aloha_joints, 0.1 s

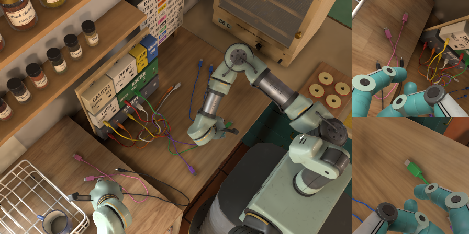R joints 103 8 -125 116 -120 115 157, 366 -165 71, -2 -64 -76, 4 76 -64, 21, tips 0 28 100, 11 7 146, -12 7 147. L joints 128 77 -107 121 -108 77 0, 486 338 298, 58 -27 -77, 70 -32 64, 20, tips 0 -27 100, 12 -7 146, -11 -7 146. Torso joints 387. Base. Camera 148 435 1333, 27 -36 -89, -77 -64 2
[2.231, 1.351, -1.869, 2.113, -1.893, 1.343, -0.003, 0.14, 0.000, -0.027, 0.100, 0.012, -0.007, 0.146, -0.011, -0.007, 0.146, 1.789, 0.134, -2.177, 2.033, -2.092, 2.003, 2.745, 0.15, 0.000, 0.028, 0.100, 0.011, 0.007, 0.146, -0.012, 0.007, 0.147, 0.387, 0.000, 0.000, 0.000]

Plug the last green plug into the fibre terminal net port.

[2.227, 1.355, -1.871, 2.117, -1.896, 1.336, 0.000, 0.14, 0.000, -0.028, 0.101, 0.012, -0.008, 0.146, -0.011, -0.007, 0.146, 1.705, 0.169, -2.149, 1.995, -2.144, 2.062, 2.771, 0.15, 0.000, 0.028, 0.101, 0.011, 0.007, 0.147, -0.012, 0.007, 0.147, 0.390, 0.000, 0.000, 0.000]
